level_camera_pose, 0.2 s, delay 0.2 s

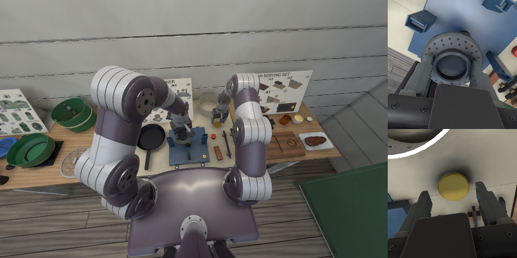R 170 754 516, 0 100 -1, 99 0 11, 72. L -62 618 336, -1 100 -1, 90 2 44, 59. Base. Camera 805, 0 86 52, 100 0 0
R542689379500600499599500511072 L484655334499600499590502544059 B500500500

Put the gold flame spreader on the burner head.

L491665338500600499593501536048
